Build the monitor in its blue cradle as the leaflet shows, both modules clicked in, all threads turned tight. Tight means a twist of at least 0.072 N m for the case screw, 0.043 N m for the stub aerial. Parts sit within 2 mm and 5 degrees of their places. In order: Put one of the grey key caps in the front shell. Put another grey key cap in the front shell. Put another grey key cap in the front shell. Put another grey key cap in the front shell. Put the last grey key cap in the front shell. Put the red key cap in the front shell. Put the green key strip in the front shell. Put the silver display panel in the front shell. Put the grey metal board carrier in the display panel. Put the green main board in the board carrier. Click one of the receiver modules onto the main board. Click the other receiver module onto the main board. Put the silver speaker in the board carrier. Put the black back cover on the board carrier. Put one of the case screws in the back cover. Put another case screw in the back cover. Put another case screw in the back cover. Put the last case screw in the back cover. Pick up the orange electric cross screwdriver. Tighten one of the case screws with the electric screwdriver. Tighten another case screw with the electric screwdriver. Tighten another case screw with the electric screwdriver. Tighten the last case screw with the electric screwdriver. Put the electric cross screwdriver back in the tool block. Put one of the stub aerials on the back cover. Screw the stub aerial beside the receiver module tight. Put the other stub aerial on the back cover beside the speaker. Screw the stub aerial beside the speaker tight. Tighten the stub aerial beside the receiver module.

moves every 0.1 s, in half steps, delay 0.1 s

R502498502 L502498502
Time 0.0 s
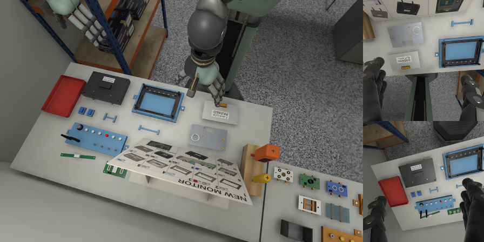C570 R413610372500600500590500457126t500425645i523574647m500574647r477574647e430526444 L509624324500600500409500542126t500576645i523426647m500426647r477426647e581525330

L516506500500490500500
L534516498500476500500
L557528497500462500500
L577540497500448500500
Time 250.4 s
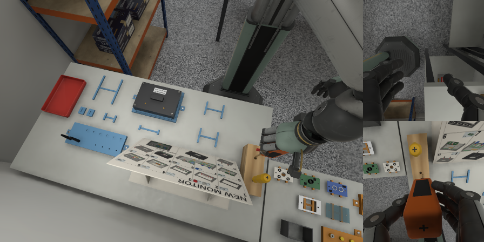C570 R558630280499600500404499529036t500472645i523522646m500526646r477524646e521529339 L634664330500600500464500407069t500544645i523457647m500457647r477457647e694552315

R404498548500506500500
R403500553500504500500
R407500552500504500500
R407498550500506500500
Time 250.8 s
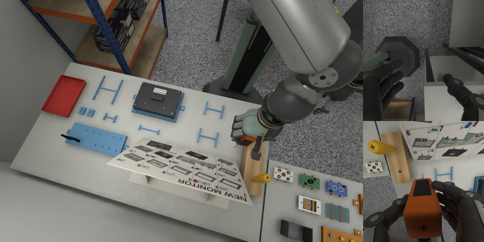C570 R539631289500600500405500532036t500472645i523522646m500526646r477524647e500526347 L633664330500600500464500407069t500544645i523457647m500457647r477457647e694552315

R409500549500506500500e432488544
R405500550502506500500
R406498548502506500500
R405500550500506502500
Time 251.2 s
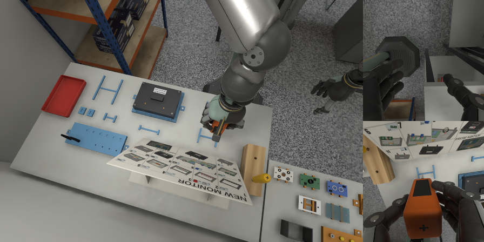C570 R519631300500600500407500536036t500472645i523522646m500526646r477524647e484524359 L634664330500600500464500407069t500544645i523457647m500457647r477457647e694552315

R407500550500506500500
R407500550500506500500
R408500547500504502500e448516559
R409500549500504502500
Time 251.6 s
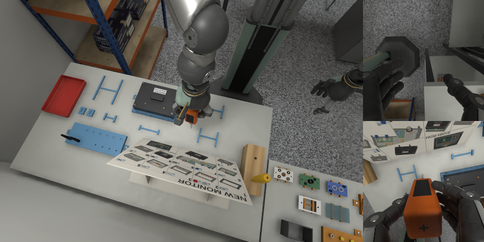C570 R498632310499600500408500540036t500472645i523522646m500526646r477524647e471526373 L633664330500600500464500407069t500544645i523457647m500457647r477457647e694552315

R407500550500506500500
R408498547500506500500
R410498547500506502500e466522557
R408498547500506502500
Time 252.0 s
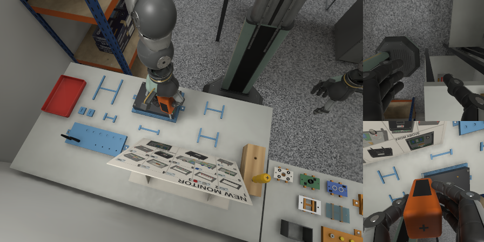C570 R475633322499600500410499544036t500472645i523522646m500526646r477524647e462529387 L633664330500600500464500407069t500544645i523457647m500457647r477457647e694552315

R407500550500506500500
R409500549500506500500
R407500550500506502500
R412498547500506502500
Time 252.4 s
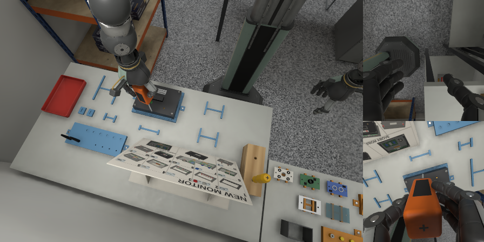C570 R456634331499600500412499548036t500472645i523522646m500526646r477524647e457532400 L633664330500600500464500407069t500544645i523457647m500457647r477457647e694552315

R423500542
R440504534500504500500
R464506521
R486502509
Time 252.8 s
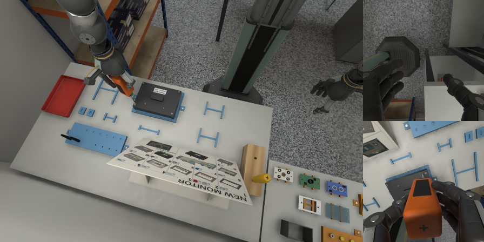C570 R440635340500600500414500551036t500472645i523522646m500526646r477524647e455534406 L633664330500600500464500407069t500544645i523457647m500457647r477457647e694552315

R500496502
hold
hold
hold
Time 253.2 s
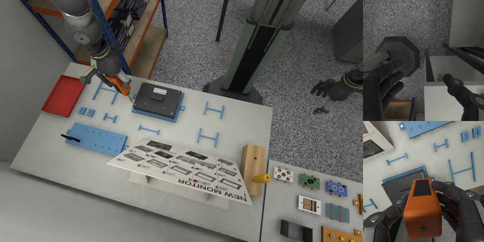C570 R439636340499600500414499551036t500472645i523522646m500526646r477524647e455534406 L633664330500600500464500407069t500544645i523457647m500457647r477457647e694552315

hold
R506494501
hold
R506494501
hold
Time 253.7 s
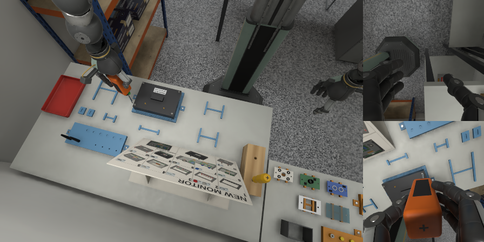C570 R439636340499600500414499551036t500472645i523522646m500526646r477524647e455534406 L633664330500600500464500407069t500544645i523457647m500457647r477457647e694552315

hold
R502496502
R505506503
R507514505
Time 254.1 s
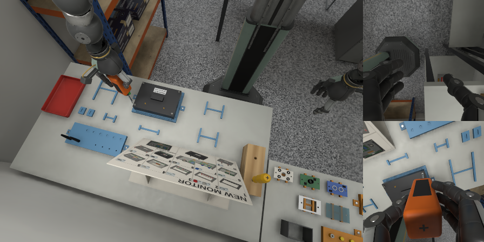C570 R440636340499600500414499551036t500472645i523522646m500526646r477524647e455534406 L633664330500600500464500407069t500544645i523457647m500457647r477457647e694552315

R507514505
R505510503
R505506503
R502504502
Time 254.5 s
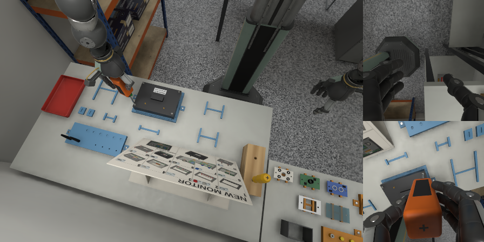C570 R440640340499600501414499551036t500472645i523522646m500526646r477524647e455535405 L633664330500600500464500407069t500544645i523457647m500457647r477457647e694552315

hold
hold
R502502502
R502506502
R503506503
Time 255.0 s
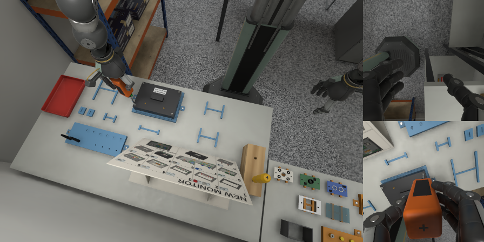C570 R440640340499600500414499551036t500472644i523522646m500526646r477524646e455535404 L633664330500600500464500407069t500544645i523457647m500457647r477457647e694552315

hold
hold
R501508504
hold
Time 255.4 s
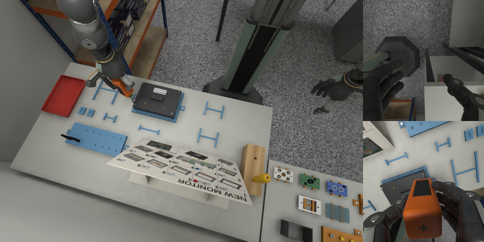C570 R440640340499600500414499551036t500472644i523522646m500526646r477524646e455535404 L633664330500600500464500407069t500544645i523457647m500457647r477457647e694552315

hold
hold
hold
Rm500482494
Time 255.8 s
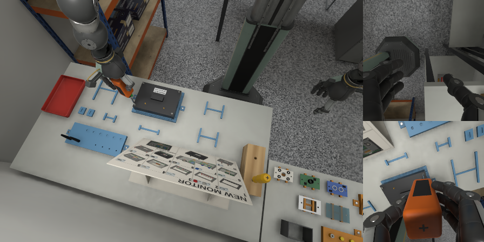C570 R440640340499600500414499551036t500472644i523522646m500526646r477524646e455535404 L634664330500600500464500407069t500544645i523457647m500457647r477457647e694552315

hold
hold
hold
hold
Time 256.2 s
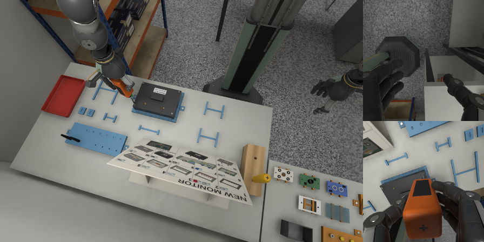C570 R440640340499600500414499551036t500472644i523522646m500526646r477524646e455535404 L633664330500600500464500407069t500544645i523457647m500457647r477457647e694552315

R501508504
hold
hold
hold
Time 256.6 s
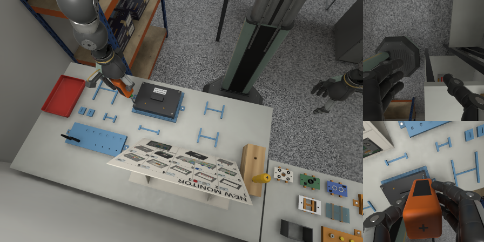C570 R440641340499600500414499551036t500472644i523522646m500526646r477524646e455536404 L634664330500600500464500407069t500544645i523457647m500457647r477457647e694552315

hold
hold
hold
hold
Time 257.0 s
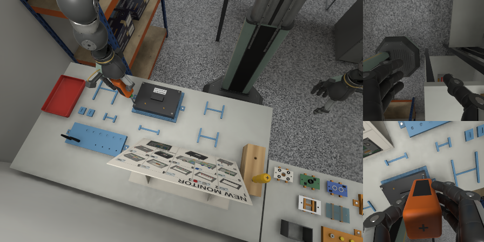C570 R440641340499600500414499551036t500472644i523522646m500526646r477524646e455536404 L633664330500600500464500407069t500544645i523457647m500457647r477457647e694552315

R501508506
hold
hold
hold
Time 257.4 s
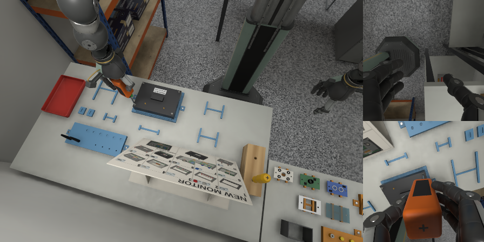C570 R440641340499600500414499551036t500472644i523522646m500526646r477524646e455536404 L634664330500600500464500407069t500544645i523457647m500457647r477457647e694552315

hold
hold
hold
hold
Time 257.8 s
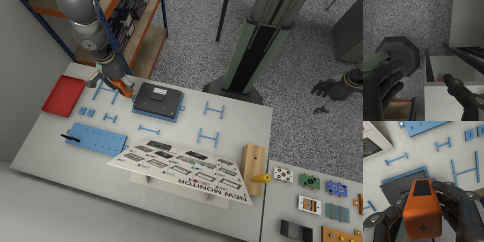C570 R440641340499600500414499551036t500472644i523522646m500526646r477524646e455536404 L634664330500600500464500407069t500544645i523457647m500457647r477457647e694552315

hold
hold
hold
R501506504
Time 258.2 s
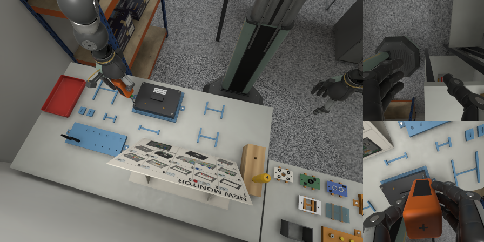C570 R440641340499600500414499551036t500472644i523522646m500526646r477524646e455536404 L633664330500600500464500407069t500544645i523457647m500457647r477457647e694552315

hold
hold
hold
hold
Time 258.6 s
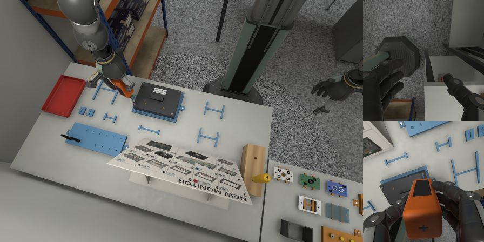C570 R440641340499600500414499551036t500472644i523522646m500526646r477524646e455536404 L634664330500600500464500407069t500544645i523457647m500457647r477457647e694552315

hold
hold
hold
hold
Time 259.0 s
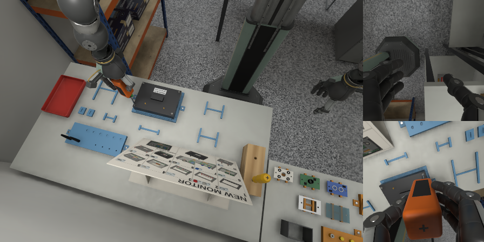C570 R440641340499600500413499550036t500472644i523522646m500526646r477524646e455536404 L633664330500600500464500407069t500544645i523457647m500457647r477457647e694552315

hold
hold
hold
R501502504
R501498504500504500500
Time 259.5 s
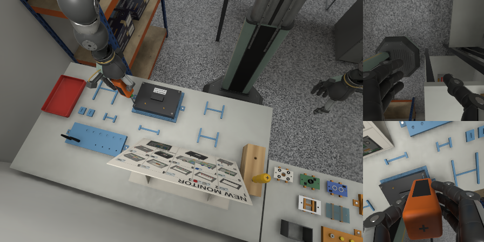C570 R440641340499600500413499549036t500472644i523522646m500526646r477524646e455536404 L633664330500600500464500407069t500544645i523457647m500457647r477457647e694552315

R501498504500500500500
R500496502500494500500
R503496503500492500500
R502496502498494500500
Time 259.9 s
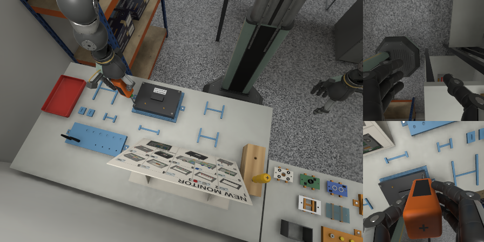C570 R440641340499600501411499545036t500472644i523522646m500526646r477524646e455536404 L633664330500600500464500407069t500544645i523457647m500457647r477457647e694552315

R502490502498496500500
R502486502
R502486502
hold
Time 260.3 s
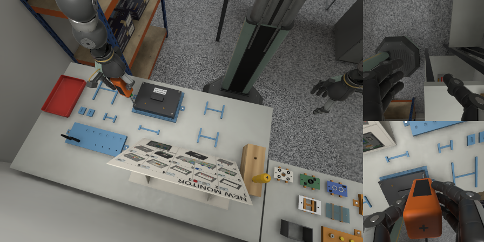C570 R440640340499600500410499543036t500472644i523522646m500526646r477524646e455535405 L633664330500600500464500407069t500544645i523457647m500457647r477457647e694552315

hold
hold
R504502501500496502500
R504506501500492502500
R502504502500494500500
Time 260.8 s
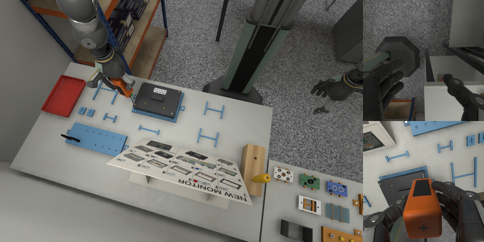C570 R440641340499600500409499540036t500472644i523522646m500526646r477524646e455535405 L633664330500600500464500407069t500544645i523457647m500457647r477457647e694552315

hold
R503492503
R505486503
R502486502
